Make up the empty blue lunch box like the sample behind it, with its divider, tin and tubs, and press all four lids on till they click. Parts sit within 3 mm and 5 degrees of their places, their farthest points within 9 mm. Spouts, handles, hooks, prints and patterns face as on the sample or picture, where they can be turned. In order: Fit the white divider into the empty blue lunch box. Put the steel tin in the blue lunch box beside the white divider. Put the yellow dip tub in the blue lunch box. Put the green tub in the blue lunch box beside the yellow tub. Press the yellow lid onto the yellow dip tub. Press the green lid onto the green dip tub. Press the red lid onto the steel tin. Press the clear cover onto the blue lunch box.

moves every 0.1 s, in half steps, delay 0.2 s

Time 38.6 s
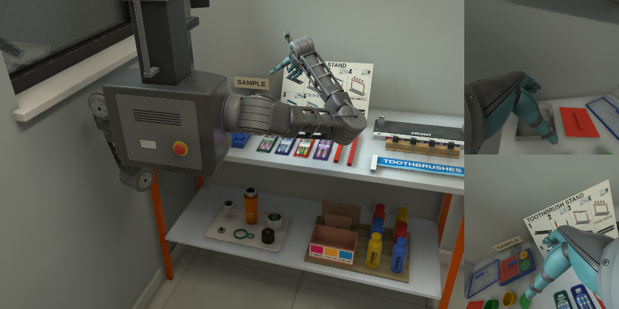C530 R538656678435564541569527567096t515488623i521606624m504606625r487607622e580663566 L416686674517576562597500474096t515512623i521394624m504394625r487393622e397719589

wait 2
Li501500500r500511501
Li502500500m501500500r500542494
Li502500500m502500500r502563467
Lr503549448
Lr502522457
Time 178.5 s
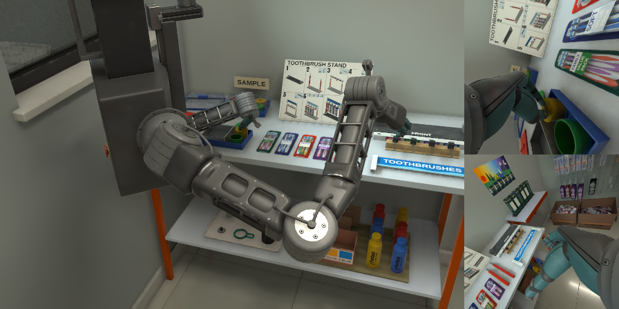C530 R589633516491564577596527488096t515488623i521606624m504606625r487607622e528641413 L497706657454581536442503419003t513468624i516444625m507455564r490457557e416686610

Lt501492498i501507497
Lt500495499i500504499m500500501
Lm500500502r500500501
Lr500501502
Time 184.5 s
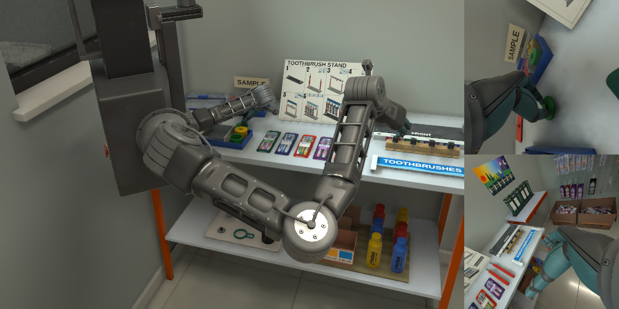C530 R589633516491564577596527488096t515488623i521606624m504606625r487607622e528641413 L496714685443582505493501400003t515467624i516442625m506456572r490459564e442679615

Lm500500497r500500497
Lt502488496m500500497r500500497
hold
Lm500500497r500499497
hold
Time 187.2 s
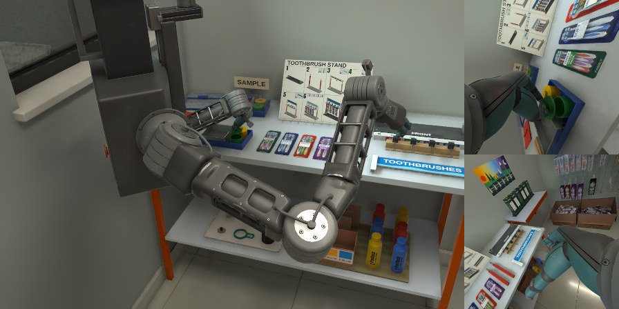C530 R589633516491564577596527488096t515488623i521606624m504606625r487607622e528641413 L490698642454582534442501419003t515466625i516441626m507455564r490457557e412688607

L501530504
L498534502
L500530500
L500528498
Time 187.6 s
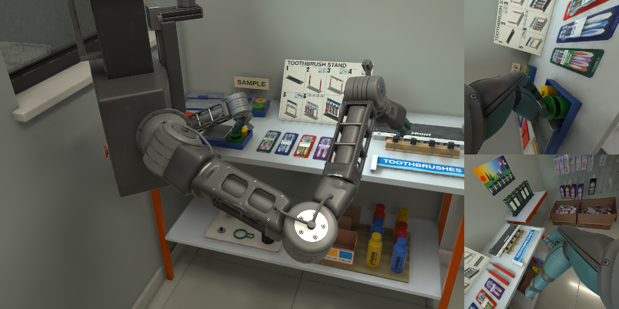C530 R589633516491564577596527488096t515488623i521606624m504606625r487607622e528641413 L490703643454582534442501419003t515466625i516441626m507456566r490458558e410688607

L499528496
L497534492t502493498i501507498m500500501r500500501
L494542491t502491498i501508498
L492544489t503490497i502509497m500499499r500500499
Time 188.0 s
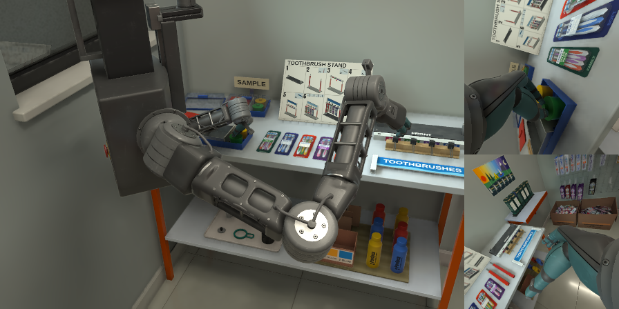C530 R589633516491564577596527488096t515488623i521606624m504606625r487607622e528641413 L490706643454582535442502419003t513467625i516442625m507456566r490458558e410688606

L490542489t504488497i502509497m500499498r500499498
L490532491t504487496i502510496m500499497r500499498
L491518493i502510497r500499498
L491506497
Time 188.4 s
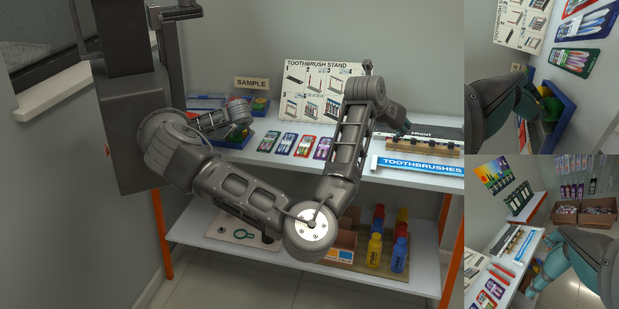C530 R590633517491564577596527488096t515488623i521606624m504606625r487607622e528641413 L491706643455582536442504419003t511468624i516443625m507455565r490457557e410688605

L494496501
L494492501
hold
Lt502491498i501508498
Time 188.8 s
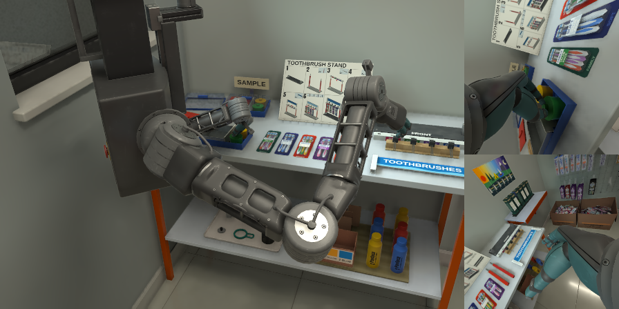C530 R589633516491564577596527488096t515488623i521606624m504606625r487607622e528641413 L490705643454582534442501419003t513466624i516442625m507455563r490457556e410689606

Lt501494499i500505499m500500501r500500501
Lm500501502r500501502
Lm500501503
Li501507498r500501502
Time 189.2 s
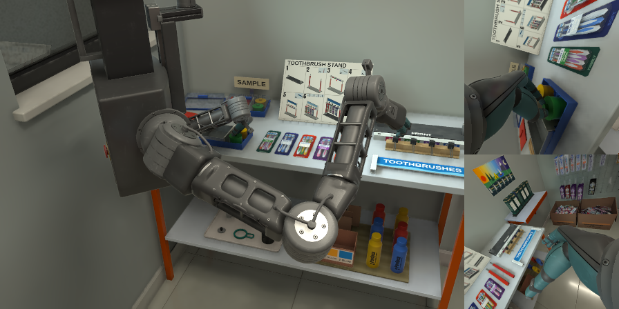C530 R589633516491564577596527488096t515488623i521606624m504606625r487607622e528641413 L490705643454582534442501419003t513466625i516441626m507455564r490457557e410688606

L502502500
L502506500
L502506500
L500504500
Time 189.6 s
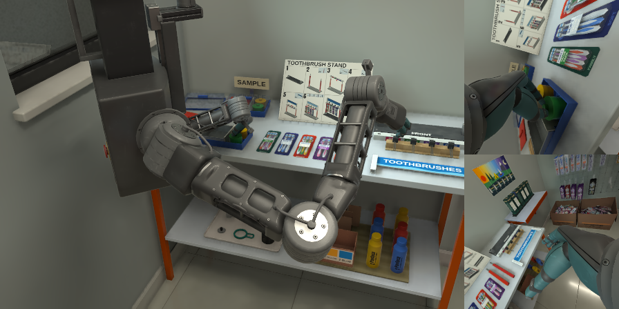C530 R589633516491564577596527488096t515488623i521606624m504606625r487607622e528641413 L490705643454582534442501419003t513467625i516441626m507456566r490458559e410688606

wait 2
Lt500496499i500504499
Lt500499500i500501500
Lt500502500i500498500
Lt500504500i500496500
Lt501506500i500493500m500500501r500500501
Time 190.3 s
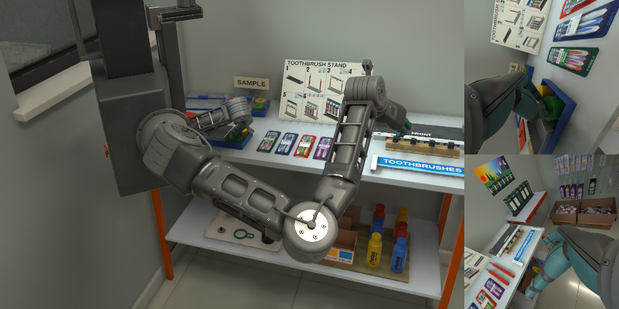C530 R589633516491564577596527488096t515488623i521606624m504606625r487607622e528641413 L490705643454582534442501419004t513467625i516441626m507456566r490458559e410688606

Lt501504500i499493500m500501503r500501504
Lt501501500i499493500m499501505r500501505
Lt501500499m499500505r500501505
L500494500m500500504
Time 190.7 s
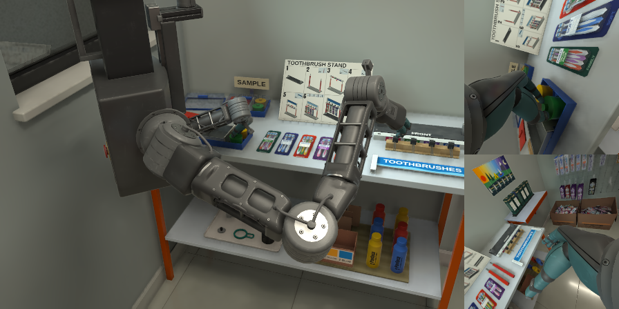C530 R589633516491564577596527488096t515488623i521606624m504606625r487607622e528641413 L490706643454582534442501419011t514472625i515435626m507456568r490459561e410688606

L500478500t502499500m500500502
L500456500i500501499m500500502r500500501
L502434500i500503500e520490521
L500426500
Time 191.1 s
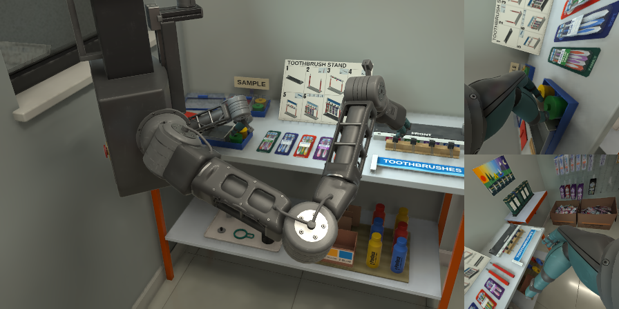C530 R589633516491564576596527488096t515488623i521606624m504606625r487607622e528641413 L490703643454582534442501419012t515472624i515432626m506457573r490460565e410688606

L500434502
L500456500
L500480500
hold
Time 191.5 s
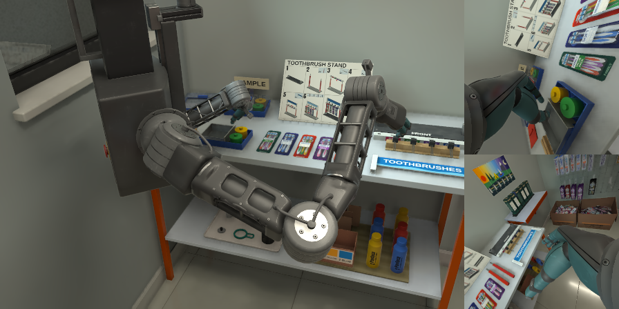C530 R589633516491564577596527488096t515488623i521606624m504606625r487607622e528641413 L490689643454582534442501419010t515471625i515434626m506457574r490460566e415686610

L500500500
hold
Le501506492
Le507518470
Le514528449
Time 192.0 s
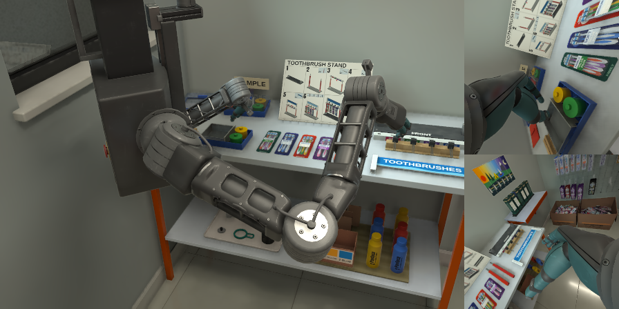C530 R589633516491564577596527488096t515488623i521606624m504606625r487607622e528641413 L490688643454582534442501419010t515471625i515435626m506457574r490460566e416686611

Le518530438
Le520528436
Le521524434
Le523520433
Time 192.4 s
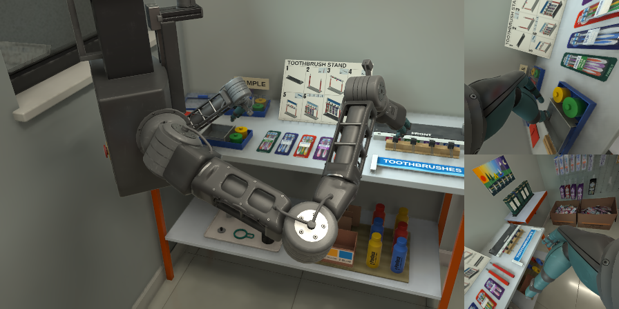C530 R589633516491564576596527488096t515488623i521606624m504606625r487607622e528641413 L490688643454582534442501419010t515471625i515435626m506457574r490460566e419691602

Le516514453
L500500500
hold
hold
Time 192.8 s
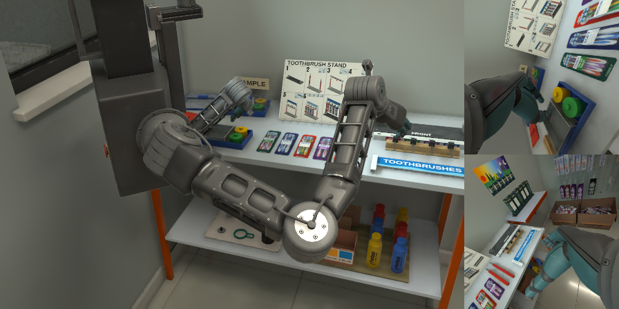C530 R589633516491564576596527488096t515488623i521606624m504606625r487607622e528641413 L490688642454582534442500419010t515471625i515435626m506457574r490460566e424695589

hold
L490502512t500501500
L474506529
L455510548500498500500
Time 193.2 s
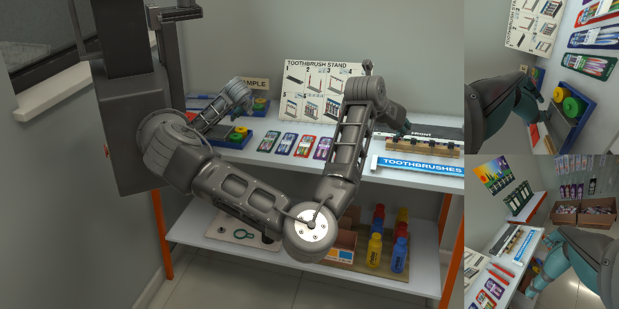C530 R589633516491564576596527488096t515488623i521606624m504606625r487607622e528641413 L490688643454582534442501419011t515471625i515435626m506457574r490460566e423695590

L443512562500496500500
L435514574
L432514578500496500500
L428514579
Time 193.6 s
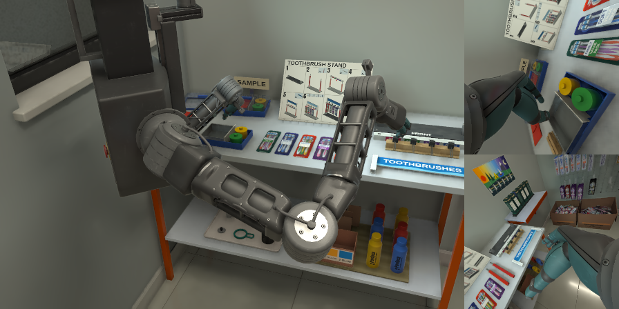C530 R589633516491564577596527488096t515488623i521606624m504606625r487607622e528641413 L480690653453582533443501418011t515472625i515435626m506457574r490460566e417695591

L428514579500496500500
L428516581
L430516581502496500500
L430514579e462488514
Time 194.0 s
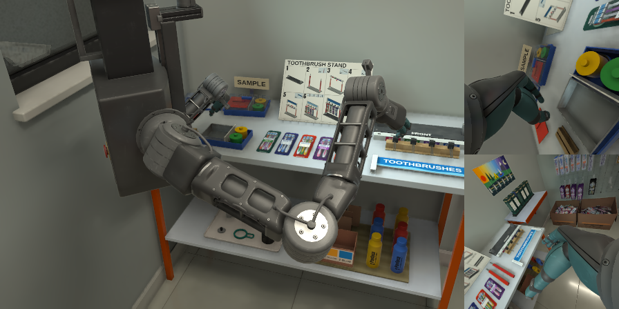C530 R589633516491564577596527488096t515488623i521606624m504606625r487607622e528641413 L464693672452582531445500416011t515472625i515435626m506457574r490460566e406693593

L430514579500498500500e465486518
L428514579500496500500e471486519
L428514581
L430516579502496500500
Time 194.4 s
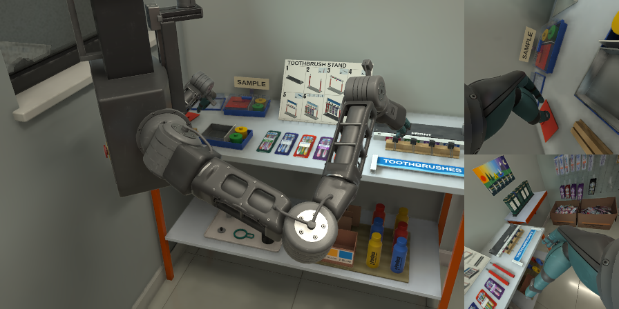C530 R589633516491564577596527488096t515488623i521606624m504606625r487607622e528641413 L451696686452582530447500415011t515472625i515435626m506457574r490460566e400691595

L430516579
L435520574500498500500
L442524564500498500500
L461530543
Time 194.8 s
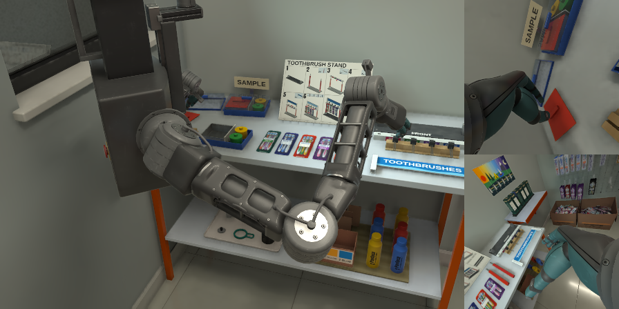C530 R589633516491564577596527488096t515488623i521606624m504606625r487607622e528641413 L436699702451582530449501414011t515472625i515435626m506457574r490460566e396688599

L478532524
L491522510
hold
hold
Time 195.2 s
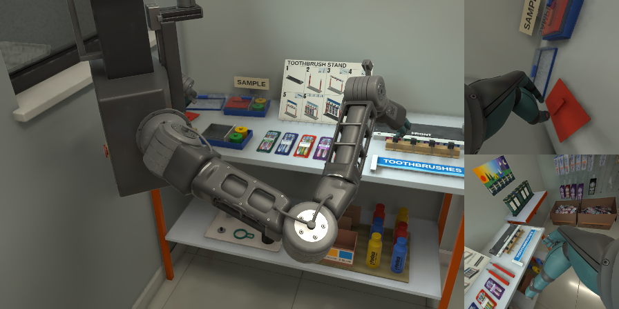C530 R589633516491564576596527488096t515488623i521606624m504606625r487607622e528641413 L429705711451582529450500414011t515472625i515435626m506457574r490460566e394687602

hold
L502512498
L502524498500498500500
L500532500
L500532500
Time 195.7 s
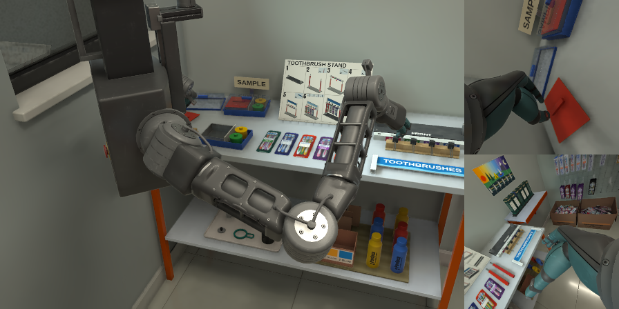C530 R589633516491564577596527488096t515488623i521606624m504606625r487607622e528641413 L429706711451582529450501414011t515472625i515435626m506457574r490460566e394687602

L500530500
L500524500
L500514500
hold
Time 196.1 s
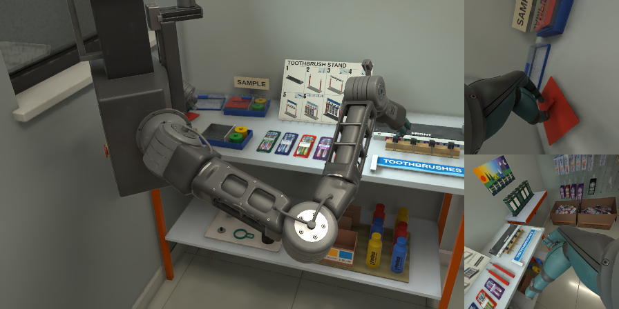C530 R589633516491564577596527488096t515488623i521606624m504606625r487607622e528641413 L429712711451582529450500413011t515472625i515435626m506457574r490460566e395688600

hold
hold
L498504500
L496504501t501499500
L496504501
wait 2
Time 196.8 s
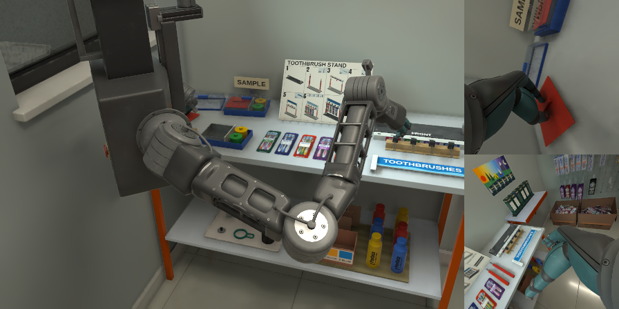C530 R589633516491564577596527488096t515488623i521606624m504606625r487607622e528641413 L429714711451582529450501413012t514473624i515435626m506457574r490460566e395688600

Lt501494500i501506500
hold
Lt501494500i501507500
Lt501494500i501508500
Lt500495500i501508500
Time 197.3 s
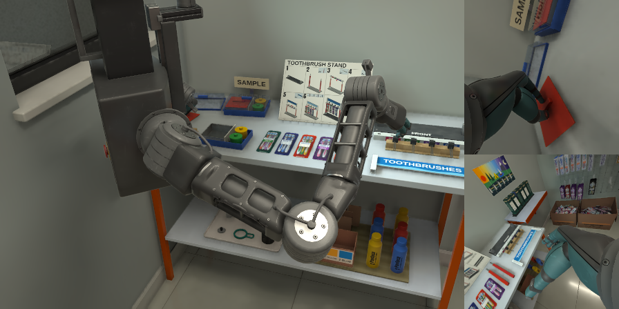C530 R589633516491564577596527488096t515488623i521606624m504606625r487607622e528641413 L429714711451582529450501413007t515469625i515437626m506457574r490460566e395688600

Lt500500499i501510499
Lt500495498i501508497
Lt501491497i502511496m500500498r500500498
Lt502484495i502511495m500500497r500500497
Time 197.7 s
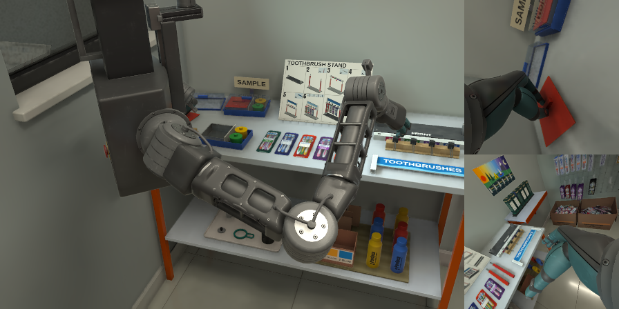C530 R589633516491564577596527488096t515488623i521606624m504606625r487607622e528641413 L429714711451582529450501413002t515467625i516443627m506457574r490460566e395688599

Lm500500497r500500497
Lt502485496m500500497r500500497
Lm500500497r500500497
Li502512496m500500497
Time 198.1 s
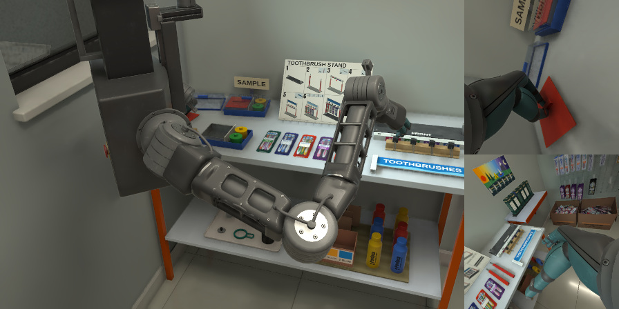C530 R589633516491564577596527488096t515488623i521606624m504606625r487607622e528641413 L428714711451582529450501413001t515467624i516445626m506456571r490459563e395688599

Lm500500497r500499497
hold
Lm500500497r500499497
hold
L500496498m500500497r500499498
L500480498
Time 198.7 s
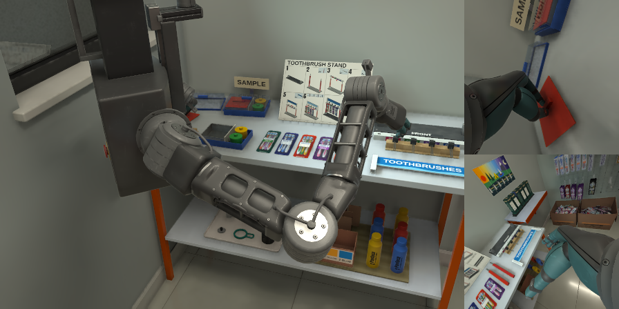C530 R589633516491564577596527488096t515488623i521606624m504606625r487607622e528641413 L428714711451582529450501413001t515466625i516444626m506456566r490458558e395688599

L505458493t501489497i502511496m500499498r500499499
L514440486500498502500t501493498i501508497m500499499
L529442467t501494498i501507498m500500501r500500501
L545456444500494500500m500500502r500501502
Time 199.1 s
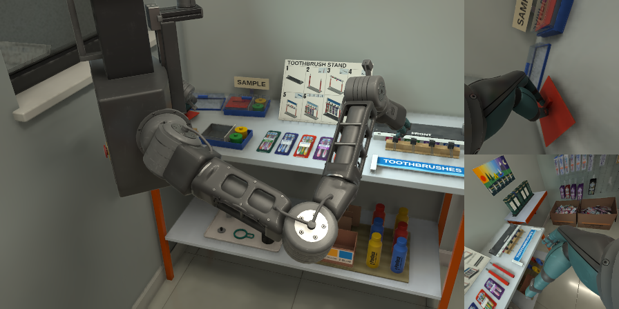C530 R589633516491564576596527488096t515488623i521606624m504606625r487607622e528641413 L429710710451582529450501413001t515465625i516443626m506456563r490457556e395688600

L557472426500492500500i501507498m500500503r500501503
L565482418500492500500t501493498m500500502e521514478
L569486415498492500500t501491498i502509497
L569486415498492500500i502510497m500500499r500500499
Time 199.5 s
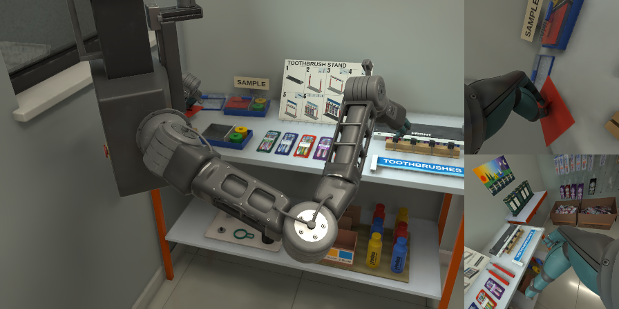C530 R589633516491564576596527488096t515488623i521606624m504606625r487607622e528641413 L437700700449582527453501412001t515466624i516443626m507455565r490458558e398689598

L569486413500492500500t501489497i502511496m500500498r500499498
L569486413500492500500t501488496i501512496
L569486413500492500500t502487496i502513495m500500498
L569486415498492500500r500500499
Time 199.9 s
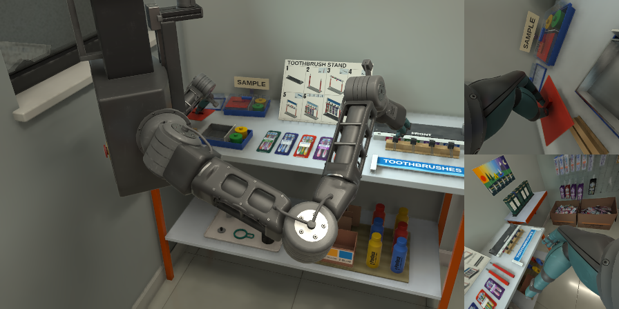C530 R589633516491564576596527488096t515488623i521606624m504606625r487607622e528641413 L453697680448582524459501409001t515465625i516443626m507455565r490457557e406693592

L562492423498492500500
L554504432498494500500
L536514451500496500500
L520522474t501489497i501511496e505502491
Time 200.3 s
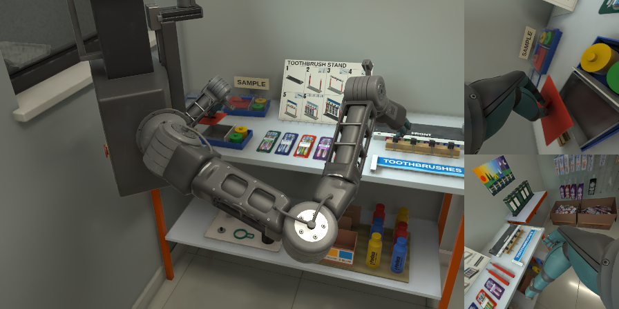C530 R589633516491564576596527488096t515488623i521606624m504606625r487607622e528641413 L465695665447582521463501407001t515465624i517443626m507455563r490457556e413695590

L507520493t502490497i501510497
Lt501494498i500507498
Lm500500502r500500502
Lm500500503r500501502
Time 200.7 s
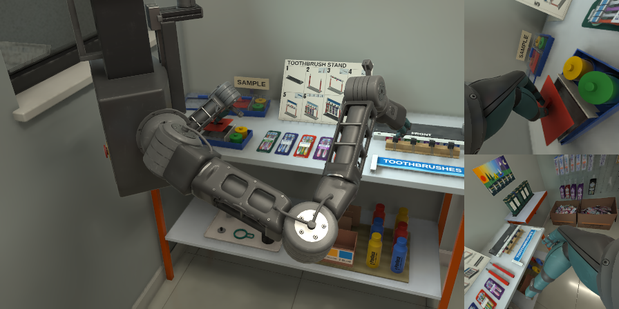C530 R589633516491564576596527488096t515488623i521606624m504606625r487607622e528641413 L470698658446582521465501406001t515465625i516443626m507455563r490457556e415695587

Lr500501502
L500504500500500502500
L500514500505498505500
L502524500505498507500
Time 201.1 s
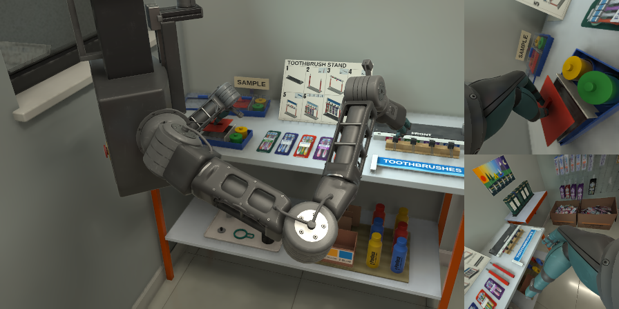C530 R589633516491564577596527488096t515488623i521606624m504606625r487607622e528641413 L470699658446582521465501406001t515465624i516443626m507455566r490458558e415696587

L502530500505500505500
L500528500
L500524498
L499522496
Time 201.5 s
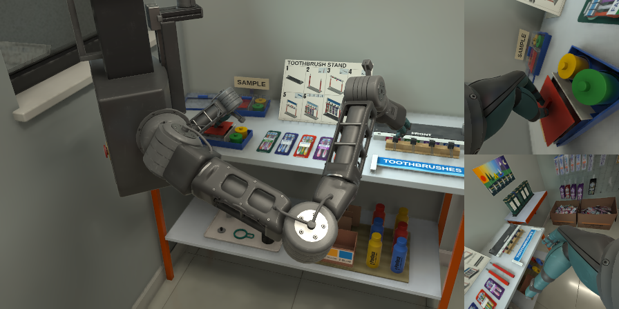C530 R589633516491564577596527488096t515488623i521606624m504606625r487607622e528641413 L470704658443579523466502406001t515466624i516443626m507455566r490458558e413696586

L501524496e487498506
L499532492t502492498i501508497r500500501e483498507
L498540490t502491498i502510497r500499500e484500499
L498544486t502489497i502510496m500500499r500499499
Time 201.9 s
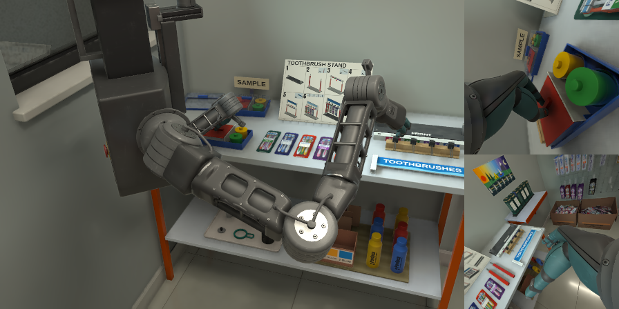C530 R589633516491564577596527488096t515488623i521606624m504606625r487607622e528641413 L470706658443579524466504406001t514466624i516443626m507455566r490458558e412695586

Lt502488497i502511496m500500498r500499498
L498536488492502501500t503487497i502512496m500500497r500500498
L496524490t503487496i502513495
L497512494r500500499
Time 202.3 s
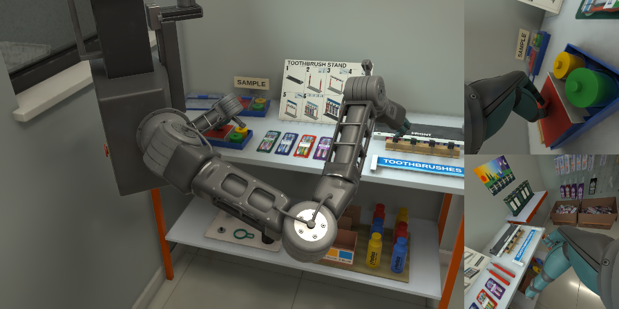C530 R589633517491564577596527488096t515488623i521606624m504606625r487607622e528641413 L471706658443578525467506406001t513466624i516444626m507455565r490457558e411695586

L497498496
L498492498
hold
Lt501491498i502510497
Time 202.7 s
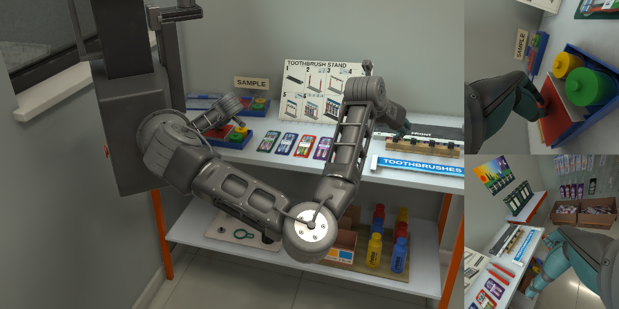C530 R589633516491564577596527488096t515488623i521606624m504606625r487607622e528641413 L470706658443578524466503406001t514465624i516443626m507455563r490457556e411695587

Lt500494499i501507498m500500501r500500501
Lm500500502r500501502
Lm500500503
Lr500501502
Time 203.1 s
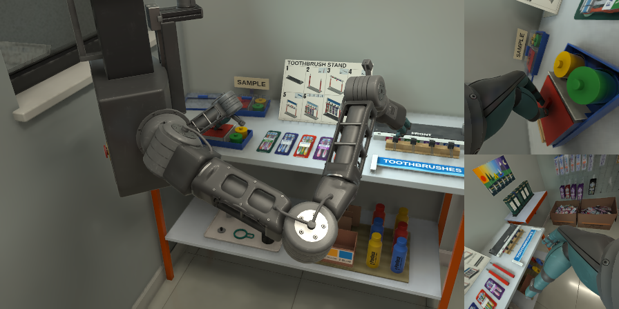C530 R589633516491564577596527488096t515488623i521606624m504606625r487607622e528641413 L470705658443579523466502406001t515466625i516443626m507455563r490457556e412695588

hold
L500502502
L500506502500498500500
L498506502
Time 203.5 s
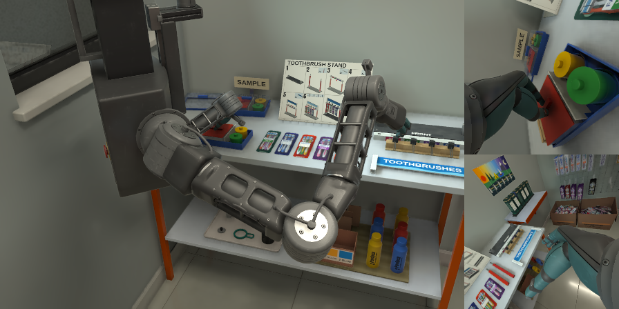C530 R589633516491564577596527488096t515488623i521606624m504606625r487607622e528641413 L470705658443579523466502406001t514466625i516443626m507455566r490458559e412695588

L500504502
hold
L500502500
Lt500491497i501508497
Lt500496499i501504499
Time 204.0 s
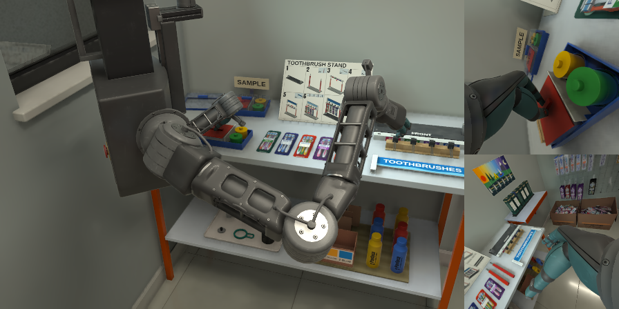C530 R589633516491564577596527488096t515488623i521606624m504606625r487607622e528641413 L470706658443579522466502406001t514466625i516443626m507455566r490458559e412695588

Lt500501500i500501500
Lt500502500i500498500
Lt500504500i499496500
Lt500505500i499492500m500500502r500500502
Lt501504500i499492500m500502504r500501504
Lt501502499i499493499m500501505r500501505
Lm499500505r500501504
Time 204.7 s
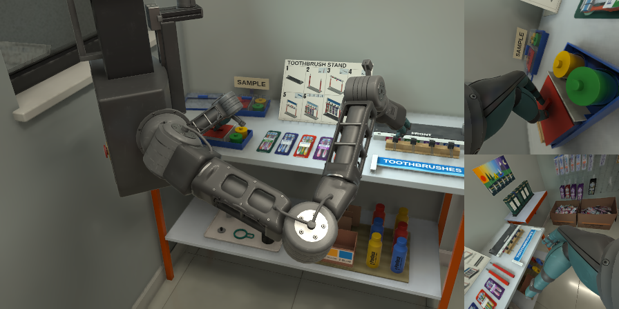C530 R589633516491564577596527488096t515488623i521606624m504606625r487607622e528641413 L470706658443579522466502406008t514471625i515439626m507455567r490459560e412695588

L500492500t502500500i500501500m499500502r500500503
L500474500m500500502
L495458519500498500500t501498500r500500501
L490456546500496500500t500498500i500502500
